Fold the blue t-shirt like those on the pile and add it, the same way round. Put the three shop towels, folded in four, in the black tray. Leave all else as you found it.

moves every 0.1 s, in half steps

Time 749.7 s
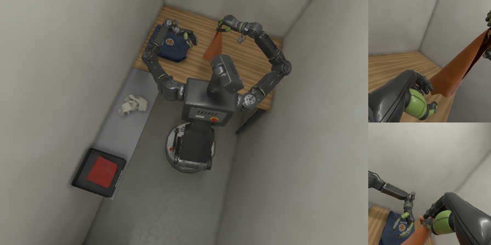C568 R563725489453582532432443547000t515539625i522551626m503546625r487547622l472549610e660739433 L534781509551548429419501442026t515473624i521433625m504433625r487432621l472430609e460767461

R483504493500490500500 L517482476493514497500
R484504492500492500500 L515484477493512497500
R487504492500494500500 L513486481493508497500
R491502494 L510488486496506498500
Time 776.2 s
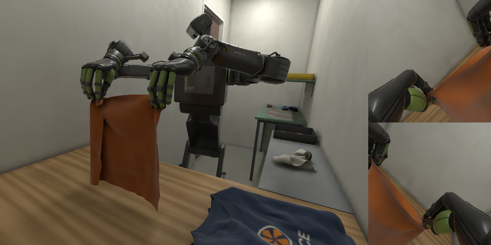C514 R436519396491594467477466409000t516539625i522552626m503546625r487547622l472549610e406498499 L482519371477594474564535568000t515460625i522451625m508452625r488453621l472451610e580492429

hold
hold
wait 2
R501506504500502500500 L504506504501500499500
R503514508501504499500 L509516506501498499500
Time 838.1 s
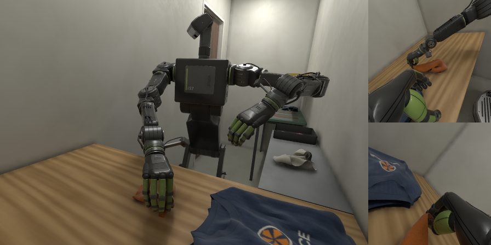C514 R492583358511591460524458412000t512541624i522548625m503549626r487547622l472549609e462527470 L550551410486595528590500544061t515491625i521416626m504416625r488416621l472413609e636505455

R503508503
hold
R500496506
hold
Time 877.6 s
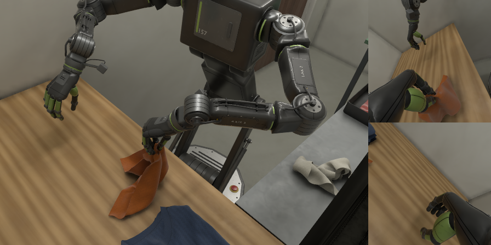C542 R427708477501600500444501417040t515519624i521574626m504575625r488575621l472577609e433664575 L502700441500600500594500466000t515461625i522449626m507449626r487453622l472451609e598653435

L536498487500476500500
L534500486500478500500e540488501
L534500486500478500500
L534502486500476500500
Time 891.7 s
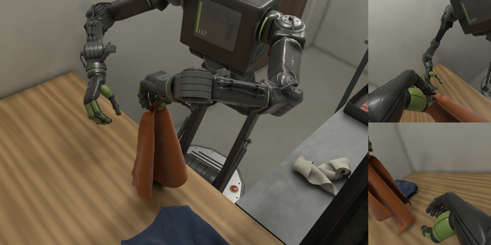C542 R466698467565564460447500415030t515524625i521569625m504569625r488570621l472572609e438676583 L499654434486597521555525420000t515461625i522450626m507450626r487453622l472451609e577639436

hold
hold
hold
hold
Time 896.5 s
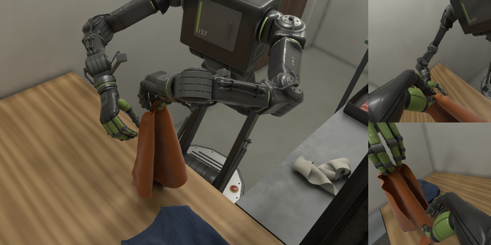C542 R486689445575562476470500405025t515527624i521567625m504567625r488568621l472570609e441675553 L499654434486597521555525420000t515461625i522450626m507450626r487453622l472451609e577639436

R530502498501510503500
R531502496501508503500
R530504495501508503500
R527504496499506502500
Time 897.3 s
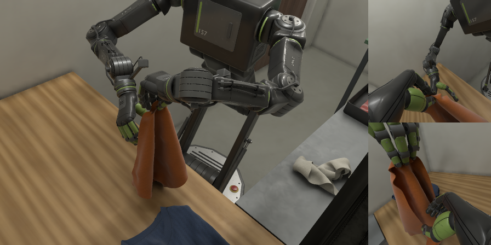C542 R497691442571564470460500408025t515527624i521567625m504567625r488568621l472570609e445679550 L499654434486597521555525420000t515461625i522450626m507450626r487453622l472451609e577639436

hold
hold
hold
hold
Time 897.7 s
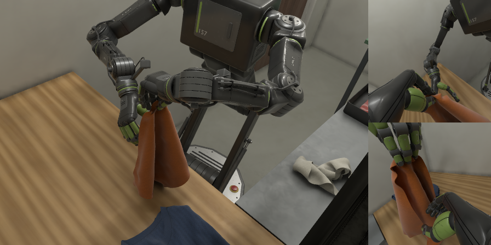C542 R498692442570564469460499408025t515527624i521567625m504567625r488568621l472570609e445679550 L499654434486597521555525420000t515461625i522450626m507450626r487453622l472451609e577639436

hold
hold
hold
hold
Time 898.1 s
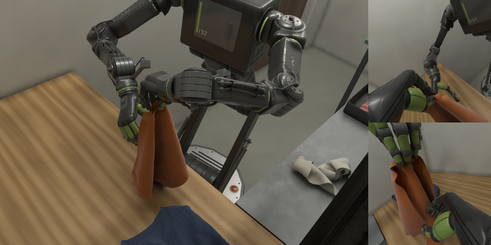C542 R497692442570564469460499408025t515527624i521567625m504567625r488568621l472570609e445679550 L499654434486597521555525420000t515461625i522450626m507450626r487453622l472451609e577639436

hold
hold
hold
hold
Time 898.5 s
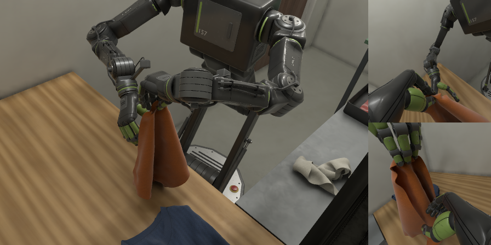C542 R497692442570564469460499408025t515527624i521567625m504567625r488568621l472570609e445679550 L499654434486597521555525420000t515461625i522450626m507450626r487453622l472451609e577639436

hold
hold
hold
hold
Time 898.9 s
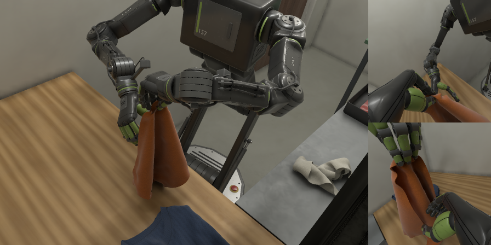C542 R497692442570564469460499408025t515527624i521567625m504567625r488568621l472570609e445679550 L499654434486597521555525420000t515461625i522450626m507450626r487453622l472451609e577639436

hold
hold
hold
hold
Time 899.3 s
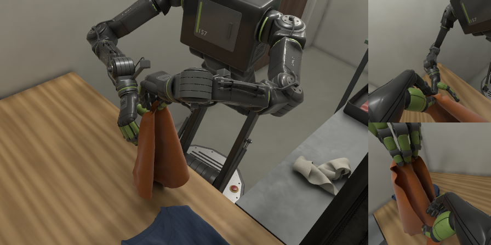C542 R497692442570564469460499408025t515527624i521567625m504567625r488568621l472570609e445679550 L499654434486597521555525420000t515461625i522450626m507450626r487453622l472451609e577639436

hold
hold
hold
R506498501
R510498503
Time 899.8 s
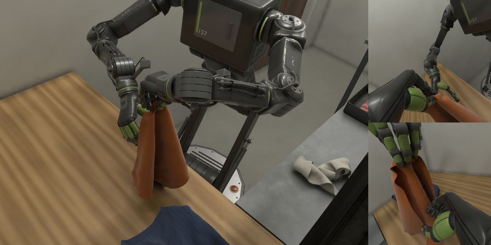C542 R498692442570564469460499408025t515527624i521567625m504567625r488568621l472570609e445679549 L499654434486597521555525420000t515461625i522450626m507450626r487453622l472451609e577639436

R514498503
R515500501503498499500
R518500500
R519500498500498500500
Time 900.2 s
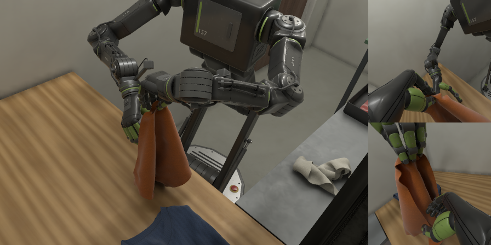C542 R501692442571564470461501408025t515527624i521567625m504567625r488568621l472570609e446680548 L499654434486597521555525420000t515461625i522450626m507450626r487453622l472451609e577639436

R520502497
R519502494500498500500
R520502492500496500500
R519502490
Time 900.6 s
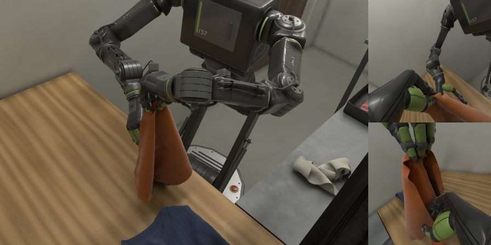C542 R505693441571564472463500407025t515527624i521567625m504567625r488568621l472570609e448680545 L499654434486597521555525420000t515461625i522450626m507450626r487453622l472451609e577639436

R515504492500498500500
R512504495500498500500
R508506497500496500500
R504510500
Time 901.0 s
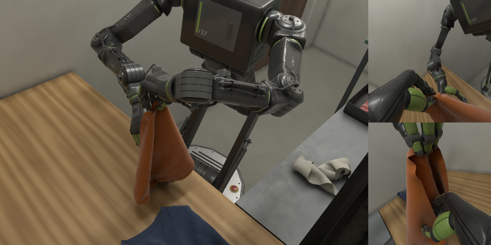C542 R507694439572564473465501406025t515527624i521567625m504567625r488568621l472570609e450681543 L499654434486597521555525420000t515461625i522450626m507450626r487453622l472451609e577639436

R502514501500498500500
R501516503500496500500
R501516503
R499516502499498502500e499498502 L501498503
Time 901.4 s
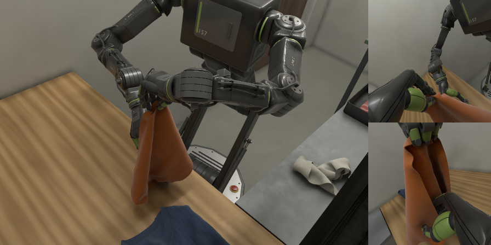C542 R508698439572564475467501406025t515527624i521567625m504567625r488568621l472570609e450682544 L499654434486597521555525420000t515461625i522450626m507450626r487453622l472451609e577639436

R500512500e498496499
R500508500
R501506503
hold
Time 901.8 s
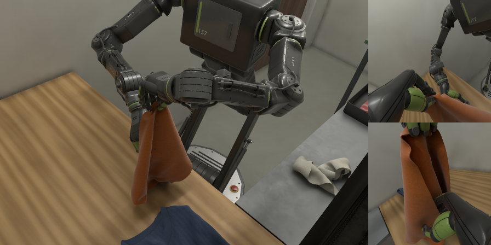C542 R507700438572565475467500406025t515527624i521567625m504567625r488568621l472570609e450682544 L499654434486597521555525420000t515461625i522450626m507450626r487453622l472451609e577639436

hold
hold
hold
hold
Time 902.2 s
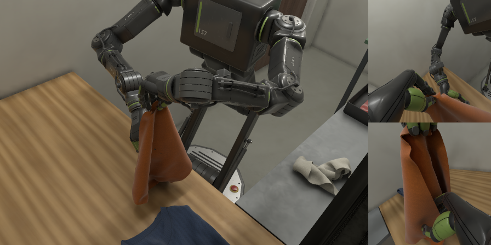C542 R507700439572565475467500406025t515527624i521567625m504567625r488568621l472570609e450682544 L499654434486597521555525420000t515461625i522450626m507450626r487453622l472451609e577639436

hold
hold
hold
hold
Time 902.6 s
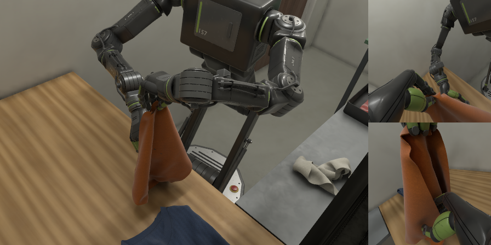C542 R507700439572565475467500406025t515527624i521567625m504567625r488568621l472570609e450682544 L499654434486597521555525420000t515461625i522450626m507450626r487453622l472451609e577639436

hold
hold
hold
hold
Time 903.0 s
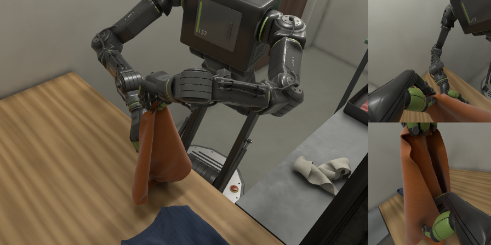C542 R507700439572565475467500406025t515527624i521567625m504567625r488568621l472570609e450682544 L499654434486597521555525420000t515461625i522450626m507450626r487453622l472451609e577639436

hold
hold
R501498503500496500500
R502500501500492500500
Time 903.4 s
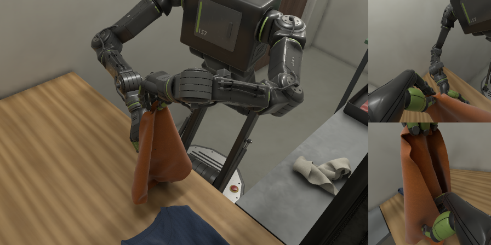C542 R508701439573565477469500405025t515527624i521567625m504567625r488568621l472570609e450681544 L499654434486597521555525420000t515461625i522450626m507450626r487453622l472451609e577639436

R502502501500490500500
R502502501498488499500
R500504500500486500500
R500504500501484498500
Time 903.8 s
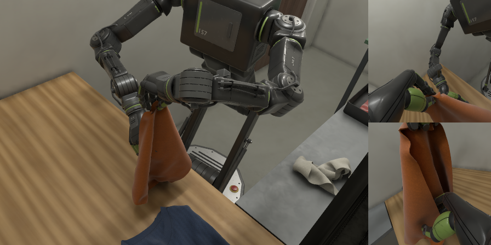C542 R508702438575565484478500402025t515527624i521567625m504567625r488568621l472570609e450680542 L499654434486597521555525420000t515461625i522450626m507450626r487453622l472451609e577639436

R502504501500484500500
R502504501500484500500
R500504500500484500500
R500504500498484499500
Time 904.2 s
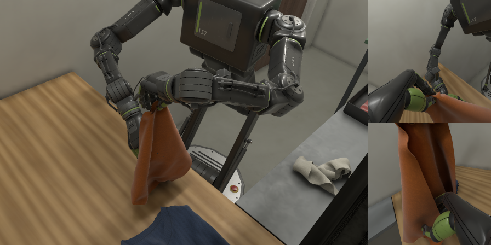C542 R507703438576564493490500400025t515527624i521567625m504567625r488568621l472570609e450679540 L499654434486597521555525420000t515461625i522450626m507450626r487453622l472451609e577639436

R502504501498486499500e507496486
R502504501500486500500
R500504500500484500500
R500504500500484500500
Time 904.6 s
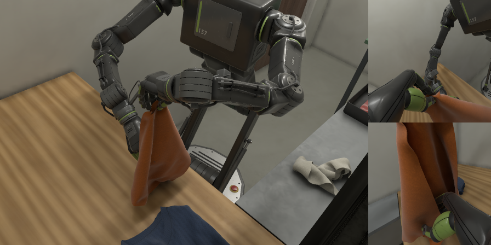C542 R507705438577564501501500400025t515527624i521567625m504567625r488568621l472570609e452678537 L499654434486597521555525420000t515461625i522450626m507450626r487453622l472451609e577639436

R502504501500486500500
R502502501500488500500
R502502501500490500500
R501500503498492499500
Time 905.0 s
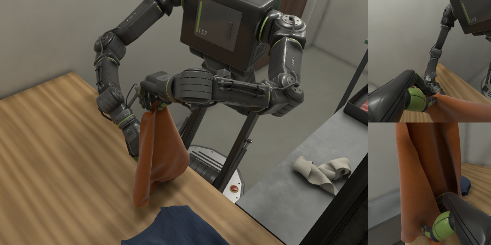C542 R508706438576564508510500401025t515527624i521567625m504567625r488568621l472570609e455678534 L499654434486597521555525420000t515461625i522450626m507450626r487453622l472451609e577639436

hold
R501498503500498500500
hold
hold
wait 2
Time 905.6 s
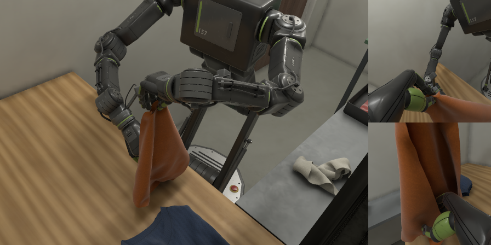C542 R508706438576564509512500401025t515527624i521567625m504567625r488568621l472570609e455678533 L499654434486597521555525420000t515461625i522450626m507450626r487453622l472451609e578639436

R498498504500502500500
R496498503500504500500
R494498503500504500500
R494496503500504500500
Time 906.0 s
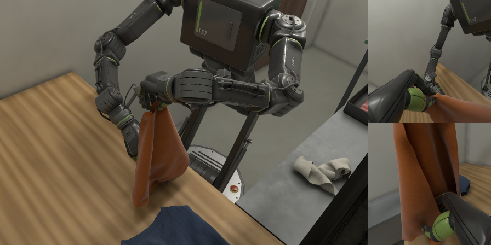C542 R507706438577564507510500400025t515527624i521567625m504567625r488568621l472570609e455678534 L499654434486597521555525420000t515461625i522450626m507450626r487453622l472451609e578639436

R494496503499504502500
R494498503
R496498503500502500500
hold
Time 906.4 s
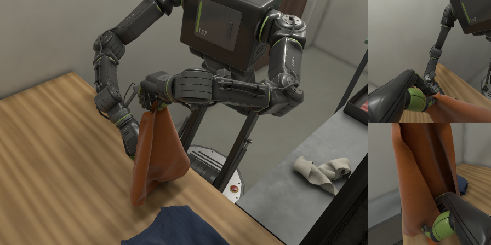C542 R506706438576564506507500400025t515527624i521567625m504567625r488568621l472570609e454678535 L499654434486597521555525420000t515461625i522450626m507450626r487453622l472451609e577639436

hold
hold
hold
Rt500504500i500496500m500495500r500496500l500495500
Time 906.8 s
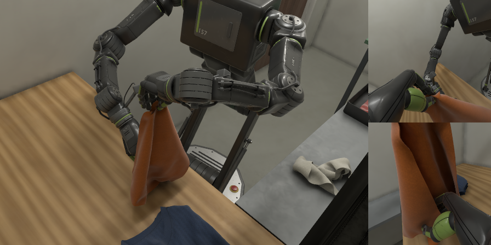C542 R506706438576564506507500400025t515527624i521567625m504567625r488568621l472570609e454678535 L499654434486597521555525420000t515461625i522450626m507450626r487453622l472451609e577639436

hold
Rt500504500i500496500m500495500r500496500l500495500
Rt500504500i500496500m500495500r500496500l500495500
Ri500496500m500495500r500496500l500495500
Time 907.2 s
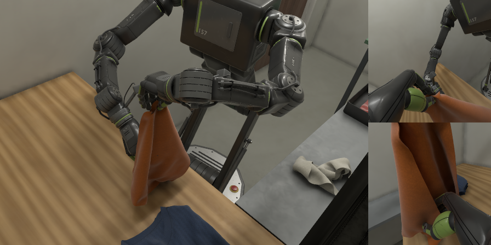C542 R506706438576564506507500400013t515532624i521561625m504559625r488562621l472562609e454678535 L499654434486597521555525420000t515461625i522450626m507450626r487453622l472451609e577639436

Rt500504500i500496500m500495500r500496500l501495500
Rt500504500i500496500m500495500r500496500l501495500
Rt500504500i500496500m500495500r500496500l500495500
Rt500504500i500495500m500495500r500496500l500495500
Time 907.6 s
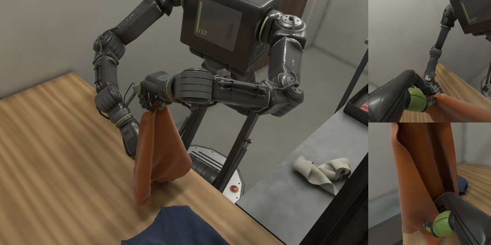C542 R506706438576564506507500400003t516537624i521556625m504553625r488557621l472556609e454678535 L499654434486597521555525420000t515461625i522450626m507450626r487453622l472451609e577639436

Rt499504500i500495500m500495500r500496500l500495500
Rt499504500i500495500m500495500r500495500l500495500
Rt500505500i500495500m500495500r500495500l500495500
Rt500507500i500494499r500495500
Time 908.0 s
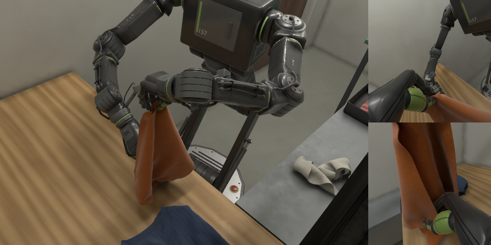C542 R506706438576564506507500400000t515538626i521552626m504549627r488551622l472550609e454678535 L499654434486597521555525420000t515461625i522450626m507450626r487453622l472451609e577639436

Rm500498499r500495500
Rt502519493i499490496m500494496
Rt503532485i498483493m501490494
Rt505539479i497478490m502487493
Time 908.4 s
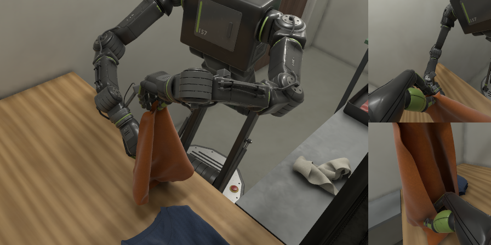C542 R506706438576564506507500400000t514540625i520551626m503549626r488547622l472549609e454678535 L499654434486597521555525420000t515461625i522450626m507450626r487453622l472451609e577639436

hold
hold
Rm503489494
hold
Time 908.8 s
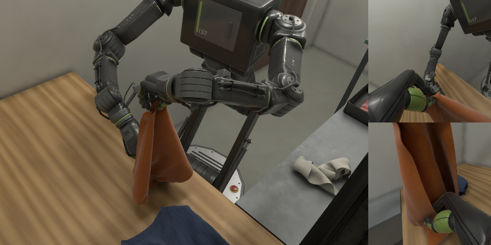C542 R506706438576564506507500400000t514541625i522550626m503548626r488547622l472549609e454678535 L499654434486597521555525420000t515461625i522450626m507450626r487453622l472451609e577639436

hold
hold
hold
hold
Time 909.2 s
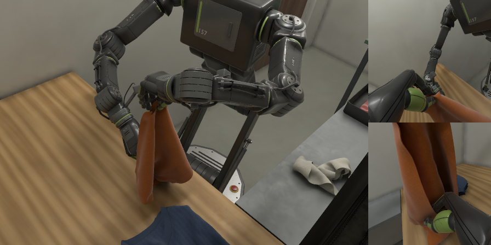C542 R506706438576564506507500400000t515541625i522550626m505549626r488547622l472549609e454678535 L499654434486597521555525420000t515461625i522450626m507450626r487453622l472451609e577639436

hold
hold
hold
hold
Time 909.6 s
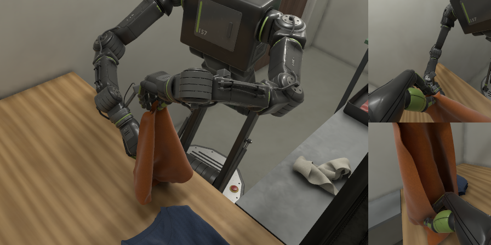C542 R506706438576564506507500400000t515541625i522550626m505549626r488547622l472549609e454678535 L499654434486597521555525420000t515461625i522450626m507450626r487453622l472451609e577639436

hold
hold
hold
hold
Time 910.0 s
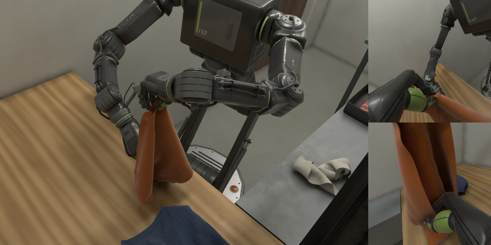C542 R506706438576564506507500400000t515541625i522550626m505549626r488547622l472549609e454678535 L499654434486597521555525420000t515461625i522450626m507450626r487453622l472451609e577639436

hold
hold
hold
R496494507499502502500 L501498503498498499500
R491492513499504502500 L502496501498494499500
